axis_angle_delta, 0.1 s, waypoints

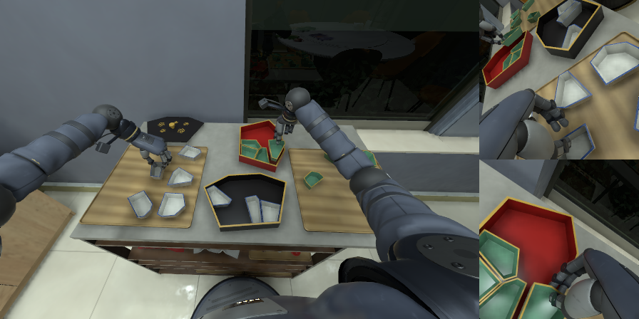R 597 -319 876, -24 14 -96, 89 -38 -27, 0, tips 15 40 124, 24 53 125, 7 53 125, -10 43 56, -22 42 51. L 607 163 864, 3 12 -99, 22 97 12, 14, tips 15 -32 124, 24 -61 125, 7 -62 125, -10 -41 66, -21 -39 60. Base. Head -16 49. Camera 125 -21 1370, 63 -18 -75, -27 -96 0

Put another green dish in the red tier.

right position: 0.0 0.0 -3.2; rotation: 0.79 0.01 0.62 0.3; thumb: 0.1 1.2 -0.4; index: -0.2 -0.5 -0.2; middle: -0.1 -0.5 -0.3; ring: 0.0 0.0 0.0; little: 0.1 -0.1 0.1
left position: 0.0 0.0 -2.4; rotation: -0.30 -0.24 0.92 0.5; gripper: 1.4; thumb: 0.0 0.0 0.0; index: 0.0 0.0 0.0; middle: 0.0 0.0 0.0; ring: 0.0 0.0 0.0; little: 0.0 0.0 0.0
base: 0.0 0.0 0.0
head: 0.3 -0.1
